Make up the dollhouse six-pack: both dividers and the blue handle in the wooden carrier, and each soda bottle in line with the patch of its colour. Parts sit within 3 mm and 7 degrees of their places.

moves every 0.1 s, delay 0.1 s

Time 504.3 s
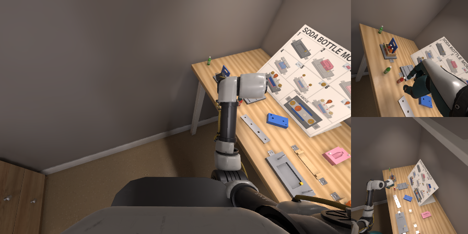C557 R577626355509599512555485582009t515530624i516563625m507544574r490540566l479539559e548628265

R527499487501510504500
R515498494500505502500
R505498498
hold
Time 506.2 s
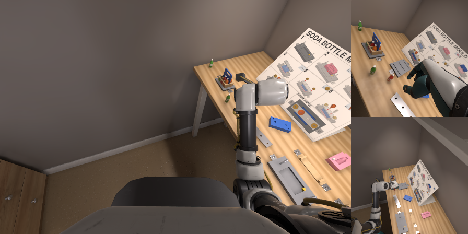C557 R586626352505599514566487574009t515530624i516563625m507544574r490540566l479539559e557628267

B539502521
B535501518
B527501514
B516501508
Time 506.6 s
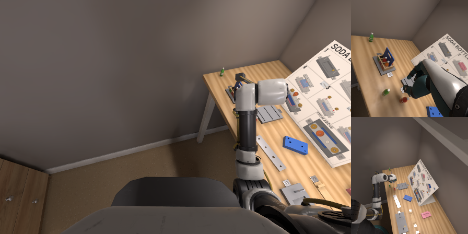C557 R586627350505599513566487574009t515530624i516563625m507544574r490540566l479539559e558628261

hold
hold
hold
hold
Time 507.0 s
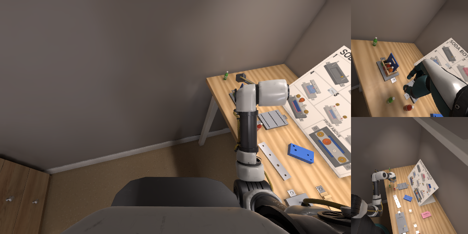C557 R586626349505599513566487574009t515530624i516563625m507544574r490540566l479539559e558628260

hold
hold
hold
hold
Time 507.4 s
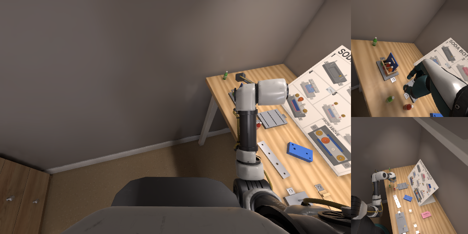C557 R586626351505599513566487574009t515530624i516563625m507544574r490540566l479539559e558628262

hold
R503499488501505502500
R507501476502511505500
R512502462504517508500
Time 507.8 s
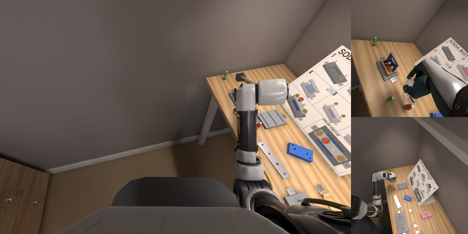C557 R587626348504599514569488572009t515530624i516563625m507544574r490540566l479539559e560629258

R514504455505520510500
R514507459504518509500
R511511469503514507500
R506512484501508504500
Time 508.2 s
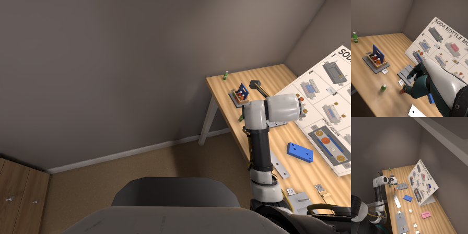C557 R592629333496598520585493552009t515530624i516563625m507544574r490540566l479539559e572629243

R502510495
R500506501
R500503501
hold
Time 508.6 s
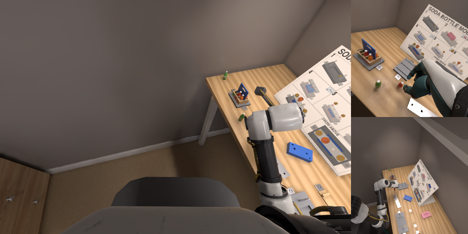C557 R594633330494598520588495548009t515530624i516563625m507544574r490540566l479539559e573628239

hold
hold
hold
R498498501
R498504502
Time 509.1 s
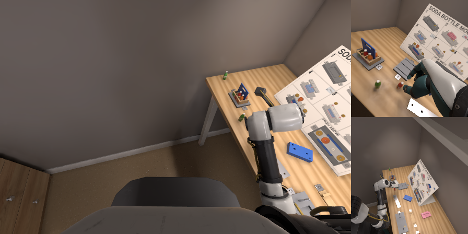C557 R594633330495598520587495548009t515530624i516563625m507544574r490540566l479539559e573628239

R498513504501500500500
R498519505
R498516504
R498510503
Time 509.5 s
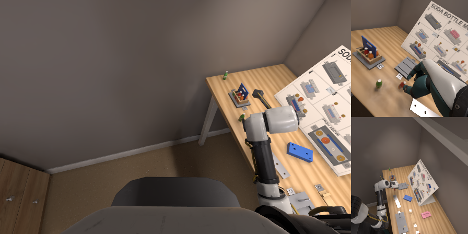C557 R594638332494598521587495548009t515530624i516563625m507544574r490540566l479539559e571629238

hold
hold
R499499500
Rt500506500i500496500
hold
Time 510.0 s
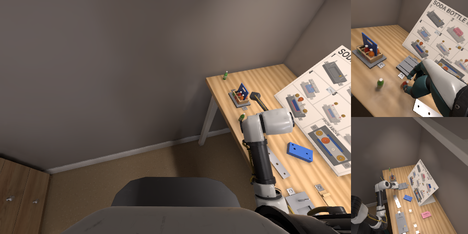C557 R593640332494598521587495548009t515530624i516563625m507544574r490540566l479539559e570630237

Rt500505500i500496500
Rt500505500i500495500
Rt500505500
Rt500505500i501495500
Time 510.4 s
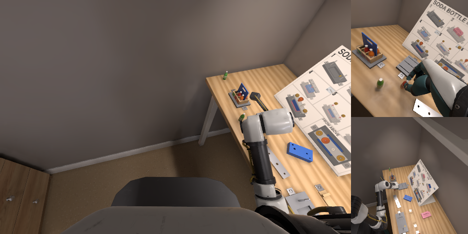C557 R594641332494598521587495548000t515537625i516558626m507544574r490540566l479539559e570630237

Rt500503499i500497499
Ri501496498m500500498r500500498l500500499
Rm500500497r500500497l500500498
Ri501497499m500500497l500500498
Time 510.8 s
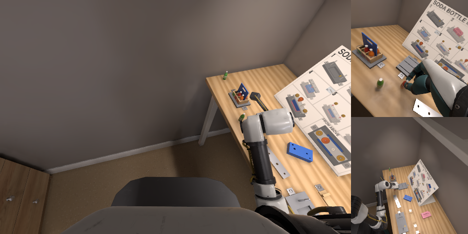C557 R594641332494598521587495548000t515537625i516556625m507544573r490540565l479539559e570630237

Rt501503499i500498500l500500498
hold
hold
hold
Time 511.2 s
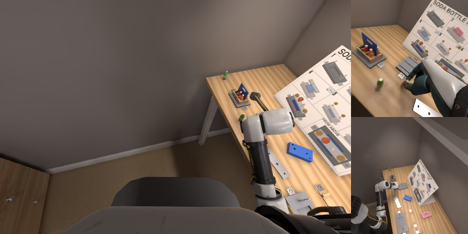C557 R594641332494598521587495548000t515538624i516557626m507544571r490540563l478539557e570630237

hold
hold
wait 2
R500491502500499500500
R503482506500496500500
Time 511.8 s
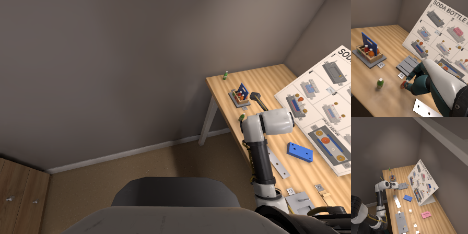C557 R594640333494598521587495548000t515537624i516557626m507544571r490540563l478539556e570629238

R510472517500489501500
R518467528501482501500
R523464536501476502500
R522466538501473503500
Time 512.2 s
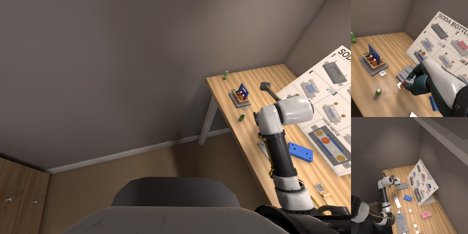C557 R599630340490597520578495562000t515537624i516557626m507544571r490540563l478539556e584624242

R517472539501472503500
R511480539502472503500
R506488539502471503500
R503494538502471503500
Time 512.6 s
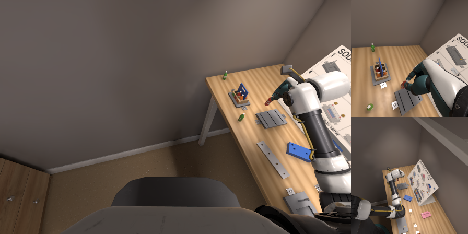C557 R605621355479597515549497587000t515537624i516557626m507544571r490540563l478539556e603607250

R501498538502471503500
R499500537502471503500
R491503535502471502500
R481508532502472502500
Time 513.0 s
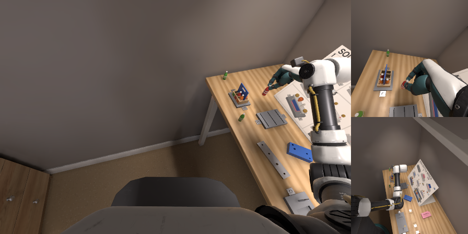C557 R605621371470595505507497600000t515538624i516557626m507544571r490540563l478539556e599603271

R472513526502475502500
R471515519502479502500
R477514509502487501500
R487511502501494500500
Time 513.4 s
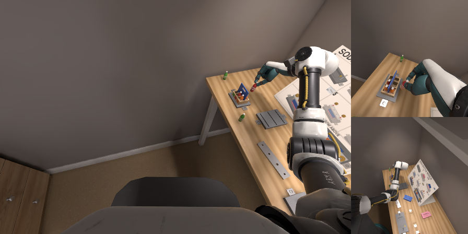C557 R596626378467594498480495598000t515538624i516557626m507544571r490540563l478539556e591601282

R494507498
hold
hold
hold
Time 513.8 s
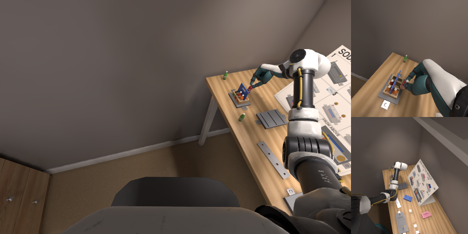C557 R593629379467594498477494597000t515538624i516557626m507544571r490540563l478539556e588602284

hold
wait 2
R499497498
hold
R499498498
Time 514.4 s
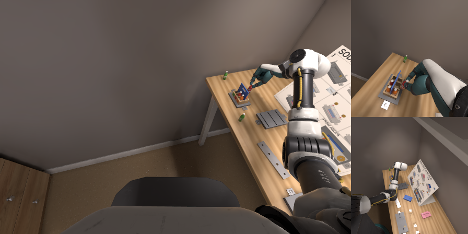C557 R593629378467594498477495597000t515538624i516557626m507544571r490540563l478539556e589602283

hold
hold
R498502498502500501500
R497505497504500502500
R494505496504500502500
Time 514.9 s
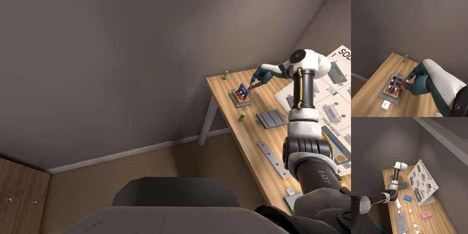C557 R593630378466594499477493597000t515538624i516557626m507544571r490540563l478539556e589603281

R491501496
R489499497
R489499497t500502499i501496498m500500499r500501499
R491500497
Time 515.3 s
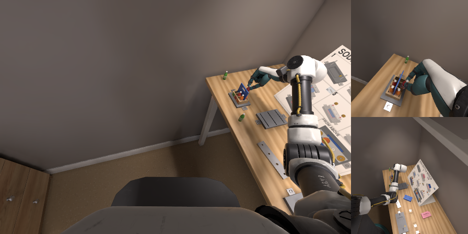C557 R591631378465594502478490597000t515538624i516557626m507544571r490540563l478539556e589605280

R493502497
R496504498i500498499
R498506499500500499500
R498508499501500496500
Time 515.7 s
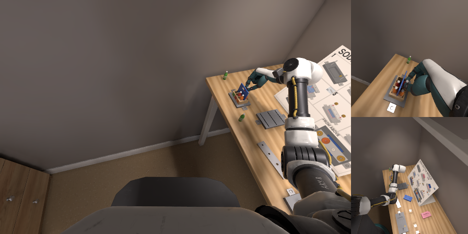C557 R588633377465594501478490597000t515537624i516556625m507544570r490541562l478539556e588607279

R497509499502500493500
R496509498502500492500
R496507498502500494500
R497505498501500497500
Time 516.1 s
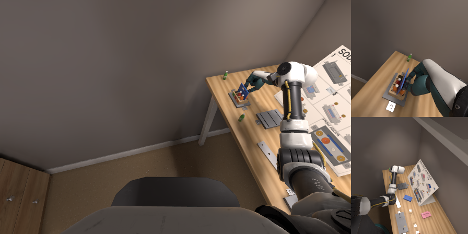C557 R588637377473596503477490597000t515537624i516556625m507544570r490541562l478539556e585610277

R498501499
R499499499500500499500
hold
hold
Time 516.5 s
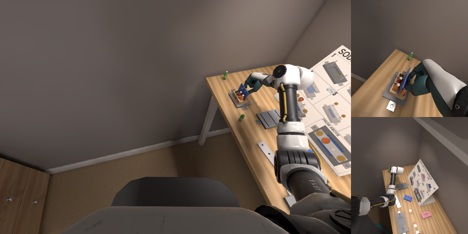C557 R588639377475597504476490597000t515537624i516556625m507544570r490541562l478539556e584610277

Rt500502500i500498500
R498497500t500501500i500499500
R498497501t500499500i500501500
R498497502t500497500i500502500
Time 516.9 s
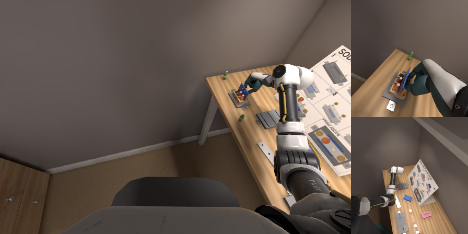C557 R587638377475597504476490597000t515537624i516557625m507544570r490541562l478539556e584610277

hold
Ri500501500
Rm500500501r500500501l500500501
Rt500499500i499502500m500500502r500500502l500500502
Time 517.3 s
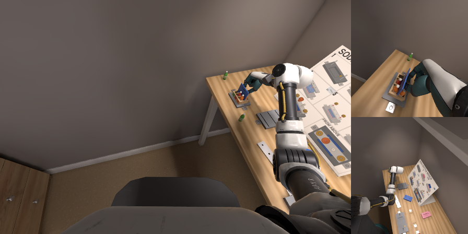C557 R587638378475597504476490597002t515534624i516558625m507544570r490541562l478539556e584610278

Rm500499503
R501492498m499500502r500500502l501500502
R504481498i500501500m499500502
R505470496501500499500t501496500i500503500m500500501r500499501
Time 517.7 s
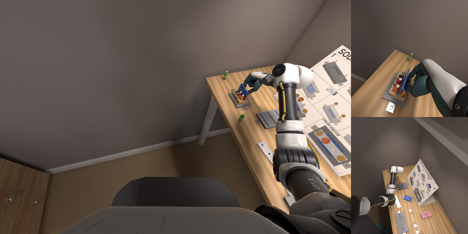C557 R588637377475597504476490597003t514534624i516560625m506544573r490541565l479539559e585609278

R502464492501499497500m500500501r500499501
R495469481503497491500t500497500
R485482467505495484500t500499500
R476494454507493478500
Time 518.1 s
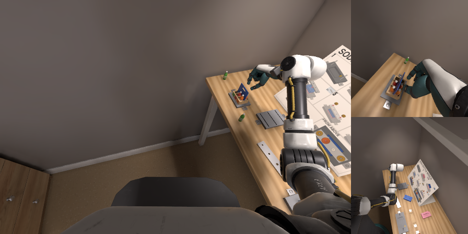C557 R589626374480598505475489596008t515530624i516563625m506544574r490540566l479539559e588608276

R471498448508492475500i499501500
R470499447508492474500
R470500447508492473500
R474505452508493475500
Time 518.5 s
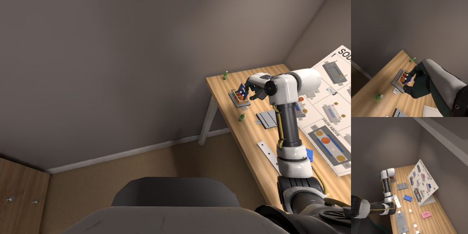C557 R579625354515597517460490591009t515530624i515563625m506544574r490540566l479539559e580623255

R482516463506494480500
R490524477503496486500
R498522493501498493500
R502514502
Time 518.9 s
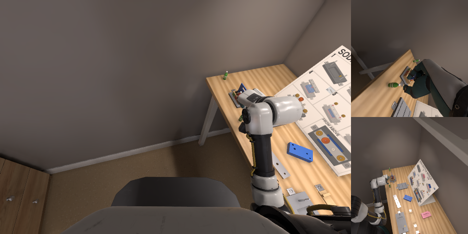C557 R574630342536590526452494588009t515530624i515563625m506544574r490540566l479539559e566630244

R502506504
R500502502
hold
hold
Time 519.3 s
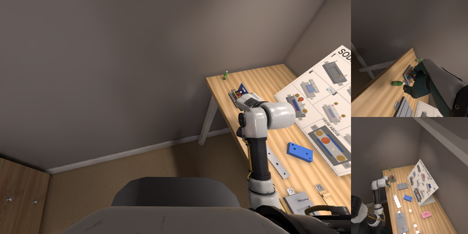C557 R575634342537589526452495587009t515530624i515563625m506544574r490540566l479539559e565631242

hold
hold
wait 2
R499499501
hold
